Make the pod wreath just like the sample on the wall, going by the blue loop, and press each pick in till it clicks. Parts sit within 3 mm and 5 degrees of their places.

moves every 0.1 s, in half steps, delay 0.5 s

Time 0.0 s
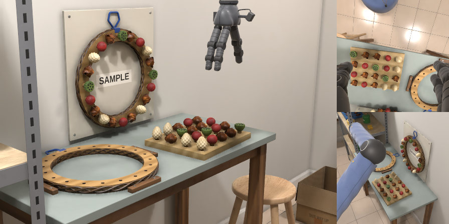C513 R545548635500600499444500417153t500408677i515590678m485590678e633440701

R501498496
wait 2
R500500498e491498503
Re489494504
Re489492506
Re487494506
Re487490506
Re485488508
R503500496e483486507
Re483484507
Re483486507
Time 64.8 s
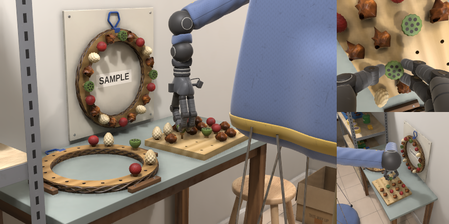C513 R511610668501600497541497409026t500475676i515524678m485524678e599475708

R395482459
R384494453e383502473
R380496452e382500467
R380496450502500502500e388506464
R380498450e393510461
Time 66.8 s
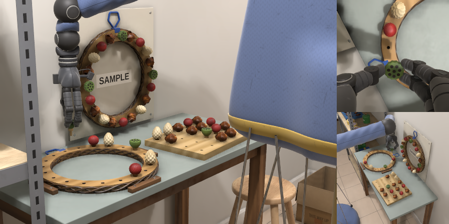C513 R416597633499600498541498409026t500475676i515524678m485524678e515473666

R504514499
R506530501
R506536501
R502528500
R502522498
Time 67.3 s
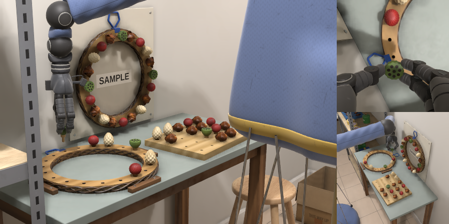C513 R412602632498600498541499409026t500475676i515524678m485524678e511477663

R501518496
R501518496
R500520498
R500520498
R500518498
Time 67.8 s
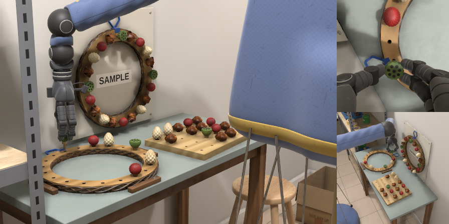C513 R412609632498600498541499409026t500475676i515524678m485524678e511481663

hold
hold
hold
R500502498t500516494i500486495m500486495
R500498498t500506499i500495499m500495499
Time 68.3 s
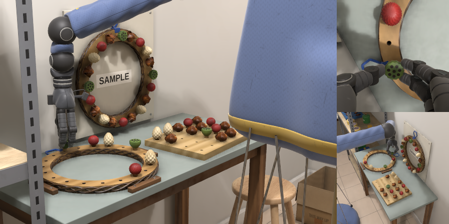C513 R412614632498600498541499409026t500475676i515524678m485524678e511485663

Rt500499500i500501500m500501500
R502496498t500498500i500502500m500502500
R502494498t500497500i500503500m500503500
R500490498t500496500i500504500m500504500
R503466496t500494500i500505500m500506500
R511444496t500496500i500503500m500504500
R540440492
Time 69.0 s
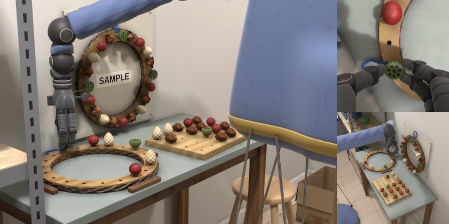C513 R412615632498600498541499409028t500475676i515526678m485525678e510485662

R577452490t500499500
R609470505
R626488524e587484575
R630500547e597490576
R623500564499500496500e602494573
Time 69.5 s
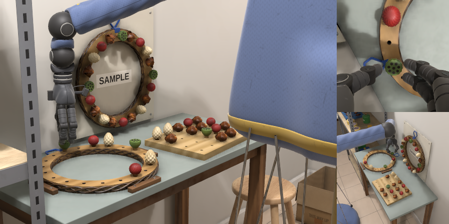C513 R413609632498600498541499409041t500468676i515531678m485531678e512481664

R620498576e607492568
R617498581499500496500e610492562
R615498581e614498559
R614498583499500496500e615498553
R613500581e612496544
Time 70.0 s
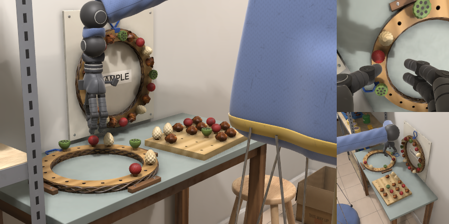C513 R440602636497600499541500409042t500467676i515531678m485532678e533475682

R609498578e613498538
R600498571e601498528
R586500560501500496500
R564506545
R544510531
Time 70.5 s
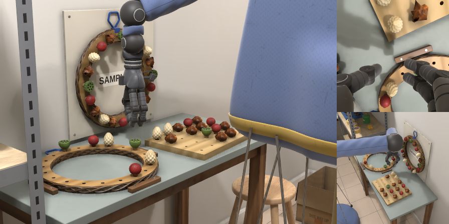C513 R471602658499600498541498409042t500467676i515531678m485532678e563472698

R524508514
R508500503
R500496498500500500500
R499496496
R501500496t500503500i500497500m500497500
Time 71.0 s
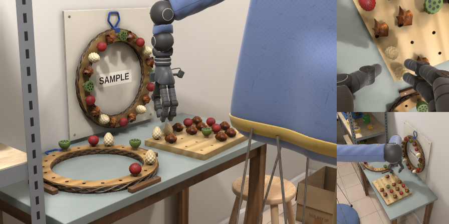C513 R495603676501600497541497409042t500467676i515531678m485532678e589471706

R498514498t500504499i500496499m500496499
R498532498t500502500i500498500m500497500
R498544498t500504499i500496499m500496499
R498546498t500499500i500501500m500499500
R500536498t500499500i500501500m500501500
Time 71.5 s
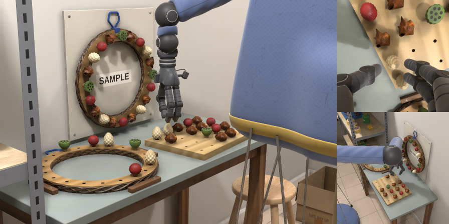C513 R498604678501600497541497409042t500467676i515531678m485532678e592472706

R503522496t500499501m500501500
R500508498
R500500498
hold
hold
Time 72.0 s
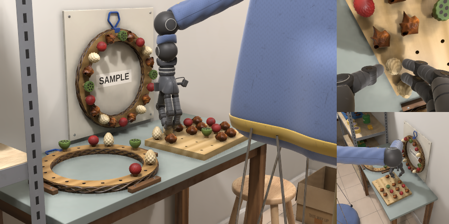C513 R498613678501600497541497409034t500471676i515527677m485527678e590478706

Rt500504500i500497500m500496500
Rt500505500i500496500
Rt500505500m500496500
Rt500505500i500496500m500496500
Rt500500499i500501500m500496500
Rt500502499i500499500m500499500
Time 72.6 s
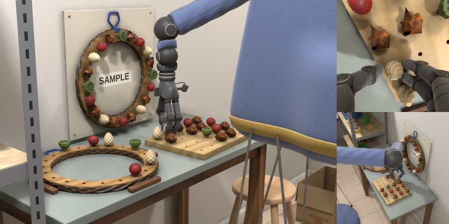C513 R498616678501600497541497409036t500470677i515528678m485528678e590480706

Rt500505498i500497499m500498499
Rt500508498i500495499m500496499
Rt500506499i500496499m500496499
hold
hold
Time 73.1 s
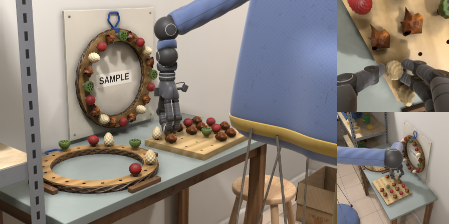C513 R498616678501600497541497409028t500475677i515526678m485524678e590480706

Rt500505498m500495498
hold
R500496498t500507498i500494499m500494498
R500488498t500511496i500491497m500491497
R500480498t500512496i500490497m500490497
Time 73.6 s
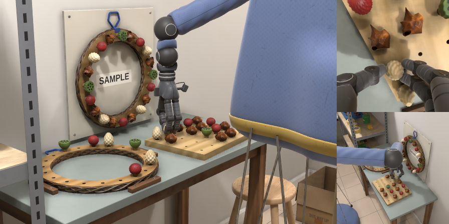C513 R498616678501600497541497409026t500476677i515525678m485524678e590480706

R499476496t500513496i500490497m500489497
R499472496
R501466496i500490497
R501462496t500513495i500489497
R496450489
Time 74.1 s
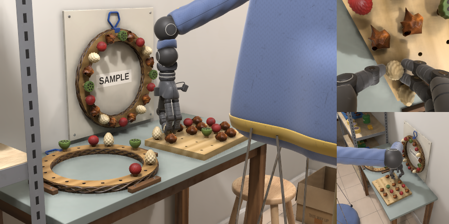C513 R498616678501600497541497409025t500476676i515525678m485523678e590480707

R490442476t500514495m500488496
R478450446e469472491
R467468414i500488496
R455482391
R451494379
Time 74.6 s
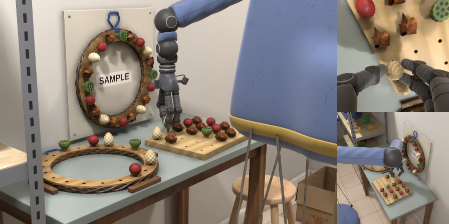C513 R498608678501600497541497409025t500477676i515525678m485523678e592476707

R451498377e405508473
R451498375498500500500e406504469
R451498375e404508464
R452498373498500500500e403514460
R449496376e402514454
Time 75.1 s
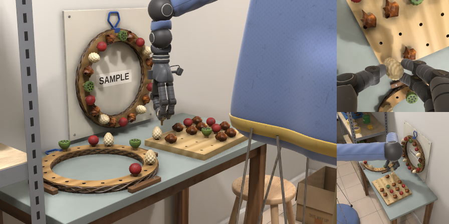C513 R491598662501600497541497409025t500477676i515525678m485523678e581471704

R449498376498500500500e399514445
R449498376e400514439
R451498375e405516438
R451500375e407518434
R449498376e408506427
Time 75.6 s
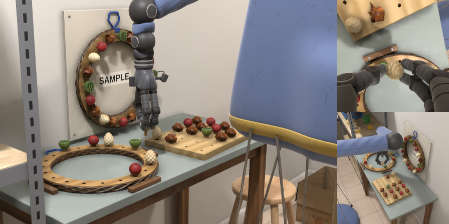C513 R478598629502600497541496409024t500477676i515525678m485523678e555472694

R451498379498500500500e407476410
R454498381e417476414
R458498394e429496422
R466506411e445516439
R477522440e462526457
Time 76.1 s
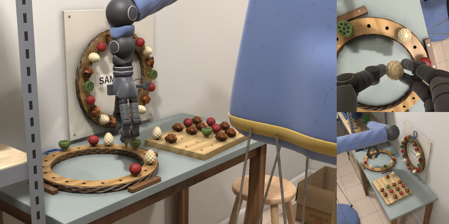C513 R464599597502600496541496409024t500477676i515525678m485523678e527475678

R485532465
R496524485
hold
hold
hold
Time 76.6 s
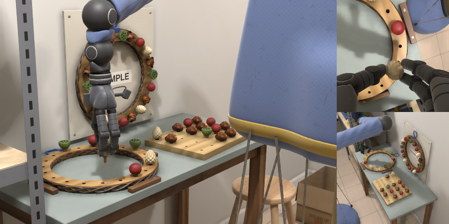C513 R453599568503600496541495409024t500477676i515525678m485523678e506473656

hold
R504516501
R510530502
R508534501
R504528499
